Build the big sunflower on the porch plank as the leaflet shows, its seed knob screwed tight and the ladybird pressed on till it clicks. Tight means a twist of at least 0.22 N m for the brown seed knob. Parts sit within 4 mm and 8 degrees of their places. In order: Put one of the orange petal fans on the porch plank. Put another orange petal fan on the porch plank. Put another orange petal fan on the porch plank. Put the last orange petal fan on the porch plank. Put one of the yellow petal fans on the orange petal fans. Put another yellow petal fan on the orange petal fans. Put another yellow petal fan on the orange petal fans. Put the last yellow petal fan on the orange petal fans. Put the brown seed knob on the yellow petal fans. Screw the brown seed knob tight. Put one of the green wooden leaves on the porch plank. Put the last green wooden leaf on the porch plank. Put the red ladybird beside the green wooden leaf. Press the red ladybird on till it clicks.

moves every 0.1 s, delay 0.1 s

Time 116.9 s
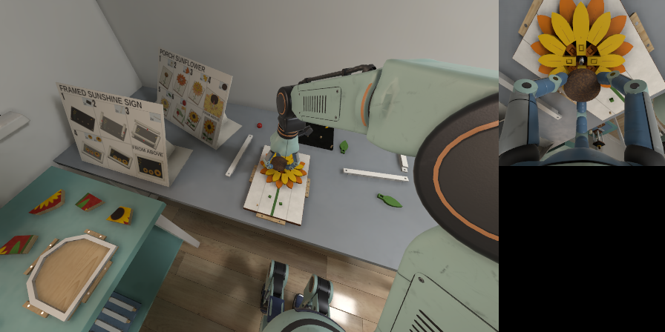C556 R526625336500600500496500400050t500468646i529517646m471516646e545521261

hold
hold
R504501502
R508503504
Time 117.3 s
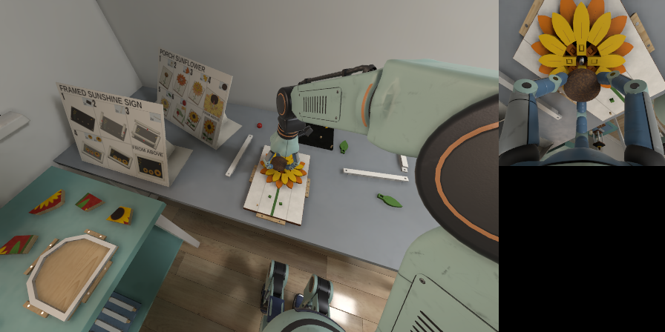C556 R526625336500600500496500400050t500468646i529517646m471516646e545521260

R510505506499500500500
R512506507
R511506506
R508506505
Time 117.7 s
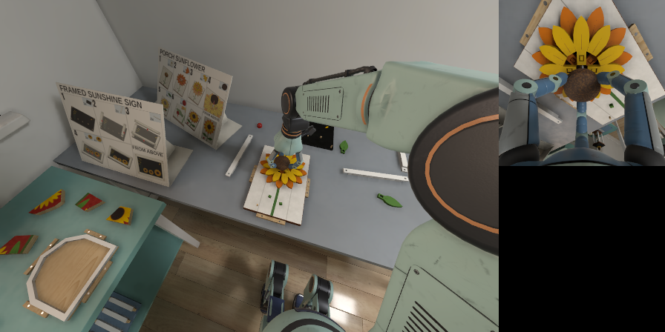C556 R530627338500600499496499400050t500468646i529517646m471516646e546523263

R504506503
R501506501
R500506500
R500506500t500516495i479487491m522489491
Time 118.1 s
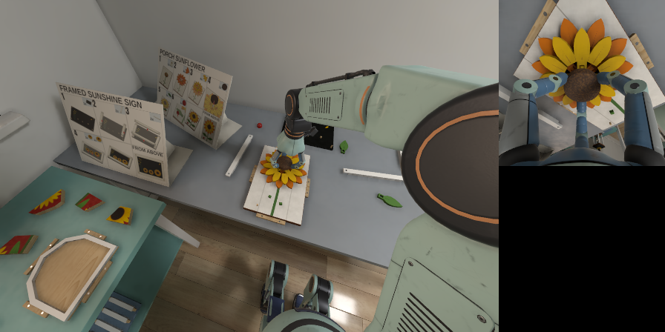C556 R532629339500600499496499400050t500468646i529517646m471516646e546524264

R500505500
R500503500
hold
hold
